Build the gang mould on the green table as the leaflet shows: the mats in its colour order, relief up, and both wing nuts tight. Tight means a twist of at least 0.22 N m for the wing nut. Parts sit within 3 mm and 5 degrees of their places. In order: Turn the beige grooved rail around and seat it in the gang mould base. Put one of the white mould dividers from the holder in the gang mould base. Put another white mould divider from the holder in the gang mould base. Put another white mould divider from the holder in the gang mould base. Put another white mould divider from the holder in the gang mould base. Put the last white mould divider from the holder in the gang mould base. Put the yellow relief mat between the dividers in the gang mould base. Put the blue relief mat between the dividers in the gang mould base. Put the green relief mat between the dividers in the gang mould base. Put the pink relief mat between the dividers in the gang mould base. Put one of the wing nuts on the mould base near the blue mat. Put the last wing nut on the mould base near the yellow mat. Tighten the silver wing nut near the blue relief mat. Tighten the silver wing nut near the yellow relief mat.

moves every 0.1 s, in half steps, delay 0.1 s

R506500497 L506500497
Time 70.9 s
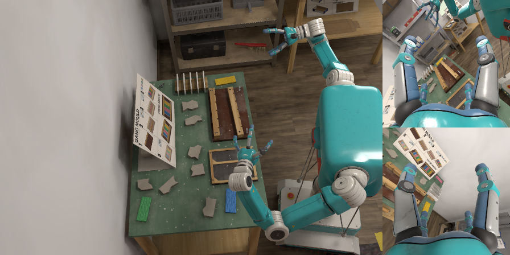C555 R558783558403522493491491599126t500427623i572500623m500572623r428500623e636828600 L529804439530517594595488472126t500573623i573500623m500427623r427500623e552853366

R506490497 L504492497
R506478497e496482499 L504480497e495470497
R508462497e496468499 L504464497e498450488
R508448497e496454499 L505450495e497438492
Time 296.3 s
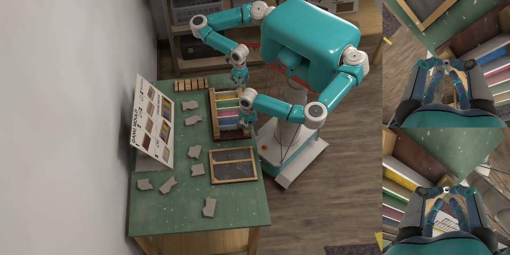C555 R526860566500600499599500514021t500483623i517500623m500517623r482500623e477804621 L530861496500600500410500456022t500518624i518500623m500482623r482500623e596807467

R503496503500384500500 L499496502500384500500
R502496501500386500500 L502496501500386500500
R501498503501386503500 L502498501500386500500
R503498503499384502500 L500498500500384500500
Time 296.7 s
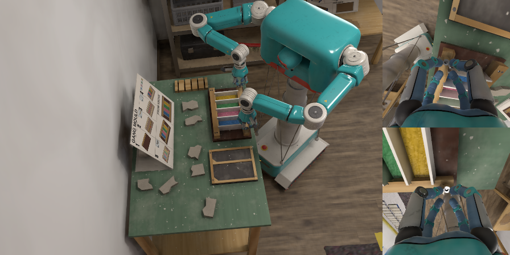C555 R526860567499600499545501589021t500483623i517500623m500517623r482500623e477801620 L530861496500600500484500401022t500518624i518500623m500482623r482500623e596809467

R503498503500384500500 L500496500500384500500e500518504
R501498503502392501500 L502496501500392500500
R502496501500432500500 L501498503500432500500
R502496501500474500500
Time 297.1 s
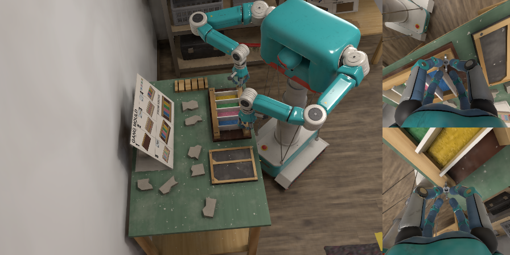C555 R526860567499600499478501598021t500483623i517500623m500517623r482500623e477798620 L530860496500600500551500414022t500518624i518500623m500482623r482500623e596812468

R501498503500496500500 L501498503500496500500
L502498501
R500500500500504500500 L502498501500504500500
R499510502500516500500 L502508501500518500500
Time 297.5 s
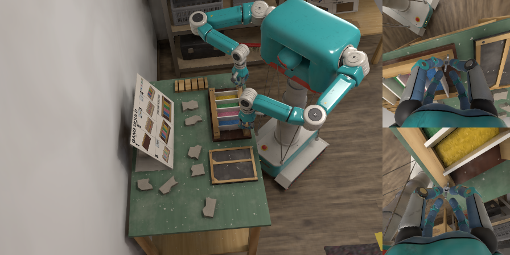C555 R526860567500600499474501596021t500483623i517500623m500517623r482500623e477798620 L530861496500600500555500416022t500518624i518500623m500482623r482500623e596812468

R501520503500526500500 L502520501500532500500
R502524501500524500500 L502524501500528500500
R501520498498524499500 L502522501500526500500
R502512501498554499500 L502512501500554500500
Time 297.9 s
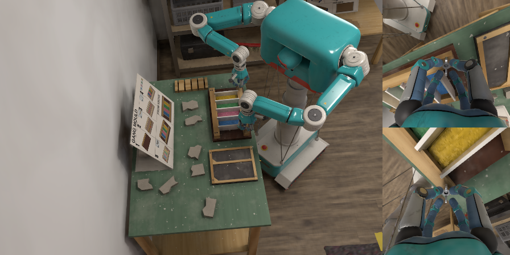C555 R526864567500600499489501599021t500483623i517500623m500517623r482500623e477802620 L530865496500600500538500408022t500518624i518500623m500482623r482500623e597814468

R502502501500590500500 L502502501500590500500
R502498501500610500500 L502496501500608500500
R501498498500614500500 L502498501500614500500
R500498500500614500500 L502496501499614502500
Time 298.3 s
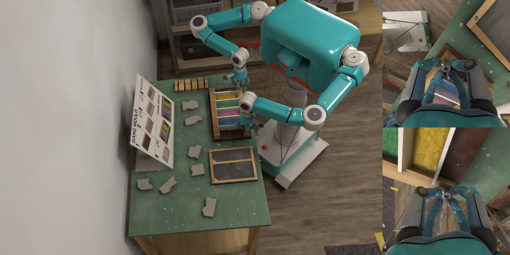C555 R526866567500600499553501585022t500483623i517500623m500518623r482500623e478806621 L530866496501600500473500404022t500518624i518500623m500482623r482500623e596811468

R500496500500614500500t500499500 L502498501499614502500
R500496500500614500500 L502498501500614500500
R500498500498614499500 L502496501500612500500
R500498500498614499500m500499499 L502496501500612500500
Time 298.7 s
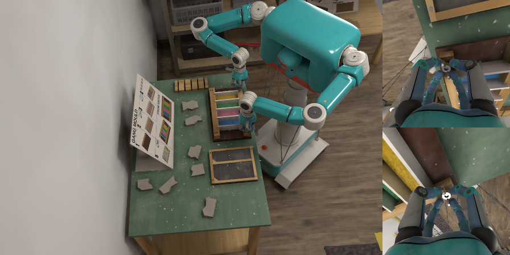C555 R525866567500600499599500516024t500482623i517500623m500519624r482500623e479811622 L530866496500600500410500456022t500518624i518500623m500482623r482500623e596808467

R500498500500614500500 L502498501500614500500r501500500
R500498500501616498500m500498499 L502498501500614500500
R498496499500616500500t500501500 L502496501500614500500
R498496499500614500500 L502496501500614500500
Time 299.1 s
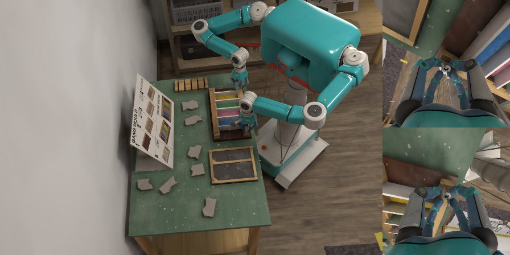C555 R525866567500600499577499436024t500482623i517500623m500519623r482500623e480815623 L530866496500600500407500538022t500518624i518500623m500482623r482500623e596806467

R500498500498614499500 L503498499500614500500
R499498502498614499500m500498499 L500498500500614500500
R501496503501614498500 L500496500500614500500i499500499r501500499
R501496503501614498500 L500496500500612500500
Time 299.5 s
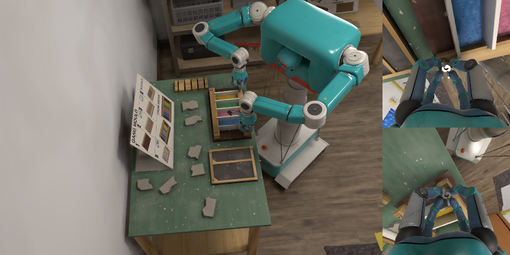C555 R525866567500600498504498400022t500483623i517500623m500518623r482500623e481820624 L530866496500600500467500594022t500518624i518500623m500482623r482500623e596804467

R501498503500616500500 L500498500500612500500
R501498503500616500500e502504501 L500498500500614500500
R501498503500614500500 L500496500500614500500
R501498503500614500500e495492502 L500496500500614500500i499500500
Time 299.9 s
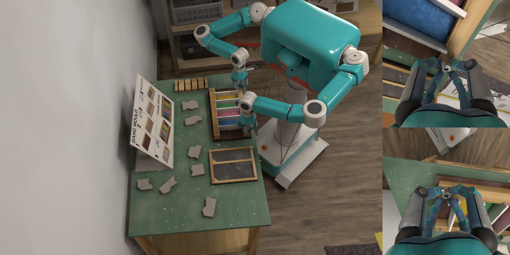C555 R525866567499600499420499440022t500482623i517500623m500518623r482500623e482823624 L530866496500600500557500582022t500518624i518500623m500482623r482500623e595802467

R503498503498614499500e497494501 L502496501500614500500
R503496503498614499500m500498500 L502496501500614500500
R504494502501604498500 L499494502500604500500
R502484501 L499484502r501500500
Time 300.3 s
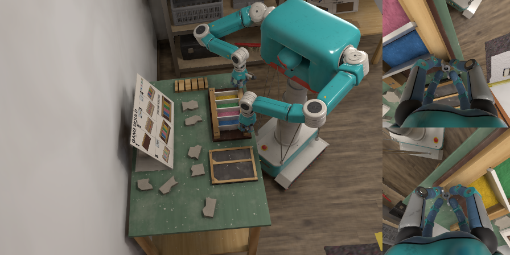C555 R525866567499600499400500509022t500482623i517500623m500518623r482500623e483825624 L530866496500600500597500523022t500518624i518500623m500482623r482500623e595801466

R502472501500498500500t500499500e488466493 L502472501500498500500
R501470503499442502500e480442491 L502470501500442500500
R499478502499404502500e484452496 L502476501500404500500
R500488500500388500500m500501500 L502486501500388500500e500506500
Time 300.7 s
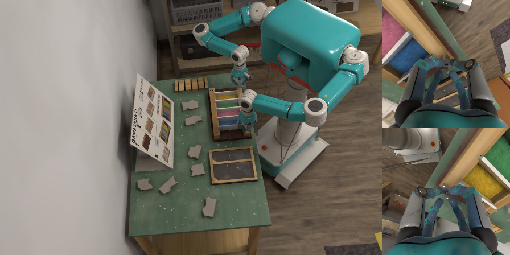C555 R525861567499600499400499495022t500482623i517500623m500516623r482500623e480816623 L530862496500600500593500536022t500518624i517500623m500482623r483500623e595799466

R500494500500386500500t500501500 L502494501500384500500i501500500r499500500
R500498500502384501500 L503500503500384500500
R500498500501384503500 L501496503500384500500
R500496500500384500500 L502496501500384500500
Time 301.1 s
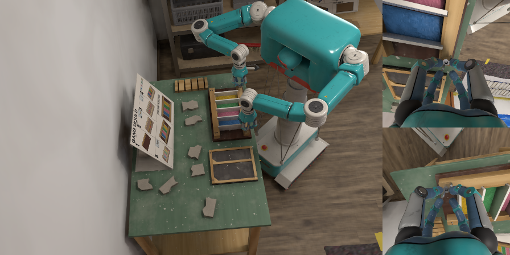C555 R525860567499600499438499421022t500482623i517500623m500517623r482500623e479812622 L530861496500600500534500594022t500518624i518500623m500482623r482500623e596800466

R500496500500384500500 L502498501500384500500
R500498500500384500500 L502498501500384500500
R502498501500386500500 L502498501500384500500
R502498501499386502500 L501498503500384500500
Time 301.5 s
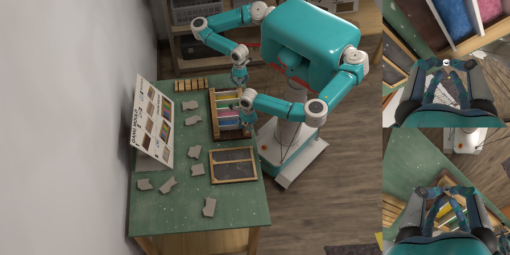C555 R525860567500600499519499402022t500483623i517500623m500517623r482500623e478808622 L530861496500600500450500587022t500518624i518500623m500482623r482500623e596801466

R503498499499384502500 L503496503498384499500
R502498501501384503500 L501496503498384499500
R502496501500384500500e501498498 L502496501500386500500
R504496502500384500500 L502498501500386500500
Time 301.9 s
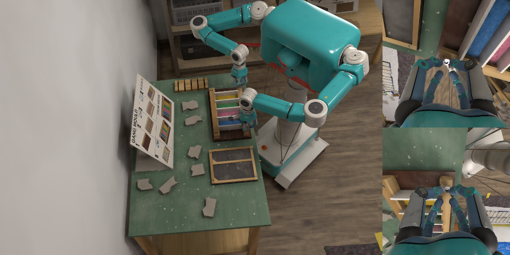C555 R525860567500600499587500450022t500483623i517500623m500517623r482500623e478806622 L530861496500600500402500519022t500518624i518500623m500482623r482500623e596802466

R502498501499384502500 L500498500500384500500
R502498501499384502500 L499498502500384500500
R504498502502384501500 L501498503498384499500e501516503
R504496502502384501500 L501496503498384499500
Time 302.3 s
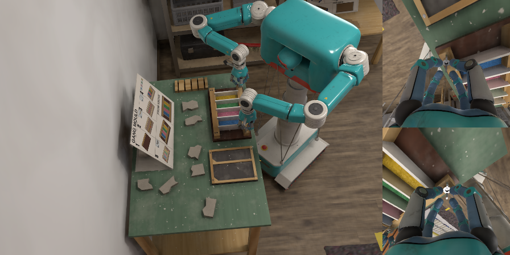C555 R525860567500600499594501534022t500483623i517500623m500517623r482500623e477804621 L530861496500600500421500438022t500518624i518500623m500482623r482500623e596804467

R502496501500386500500 L500496500500384500500
R501498503500386500500 L500496500500384500500
R503498503500384500500 L501498503500384500500
R503496503500384500500 L501498503500386500500
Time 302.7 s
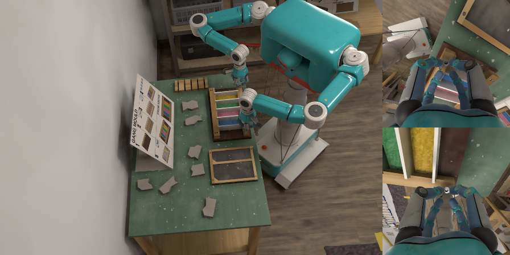C555 R526860567500600500536500593022t500483623i517500623m500517623r482500623e477801620 L530861496500600500496500400022t500518624i518500623m500482623r482500623e596807467

R501498503499392502500 L502498501498394499500
R501498503499432502500 L500498500498432499500
R501498503500474500500 L500496500500474500500
L502496501
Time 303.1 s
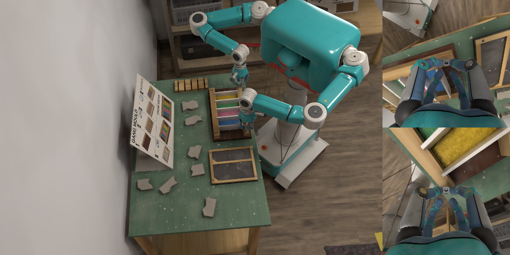C555 R526860567499600499475501597022t500483623i517500623m500517623r482500623e477799620 L530861496500600500555500416022t500518624i518500623m500482623r482500623e596808467

hold
hold
hold
R501508498498516499500 L500508500499516502500
R501518498498530499500 L500520500499530502500
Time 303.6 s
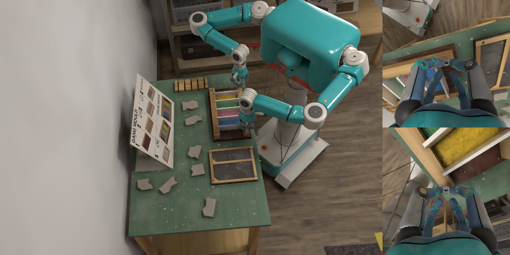C555 R526860567500600499475501597022t500483623i517500623m500517623r482500623e477800620 L530861496500600500554500416022t500518624i518500623m500482623r482500623e596808467

R502522501500526500500 L502526501500526500500
R502522501500522500500 L501522503500524500500
R503512499500554500500 L501512503500554500500
R502502501500592500500 L501502503500590500500
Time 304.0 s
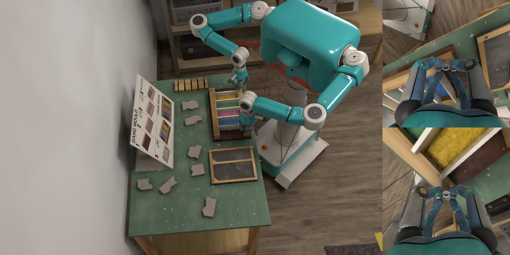C555 R526866567500600499498501600022t500483623i517500623m500517623r482500623e478804620 L530866496500600500533500406022t500518624i518500623m500482623r482500623e596810468

R500498500500610500500 L502496501500610500500
R500498500500612500500 L502496501499614502500
R500498500498614499500 L502498501499614502500t500500499
R500496500498614499500 L502496501500614500500
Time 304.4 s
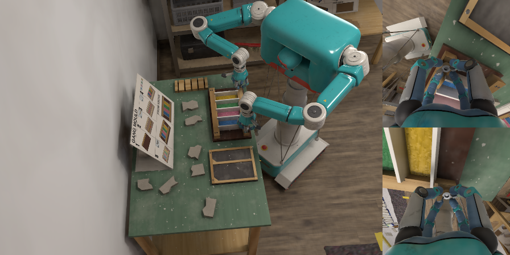C555 R526866567500600499570501571022t500483623i518500623m500517623r482500623e478808621 L530867496500600500455500411022t500518624i518500623m500482624r482500623e596807467

R500496500501614498500i500500501 L501496503500614500500
R500498500501614498500 L502498501500614500500m500500499
R500498500500614500500 L502498501500614500500t500499500
R500498500500614500500r500500501 L502496501500614500500
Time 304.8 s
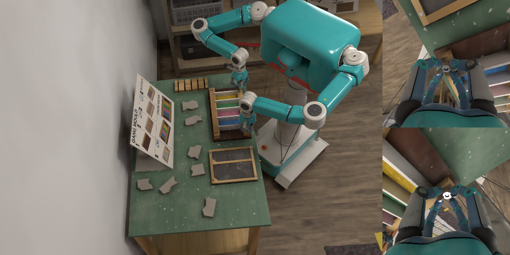C555 R525866566500600499599500484022t500483623i518500624m500517623r482500623e479812622 L530867496500600500401500485023t500518623i518500623m500482623r482500623e596805467

R499498502500614500500 L502496501500614500500
R501498503501614498500i499500499 L502496501500614500500
R502498501498614499500 L502496501500614500500
R502498501498614499500i498500499 L502498501499614502500
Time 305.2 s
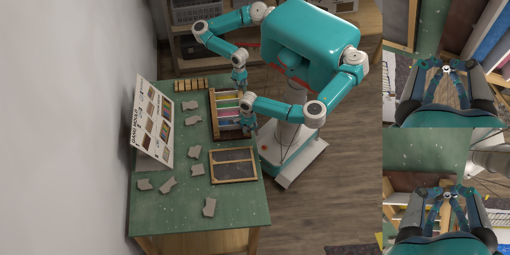C555 R525866567500600499562499421022t500483623i518500624m500517623r482500624e480817624 L530866496500600500417500555023t500518623i518500623m500482623r482500623e596803467

R502496501500614500500r500500499 L502498501499614502500m500501500
R502496501501614498500 L503496499500614500500t500499500
R502498501499614497500 L501496498500614500500
R502498501500614500500e506516502 L500498500500614500500
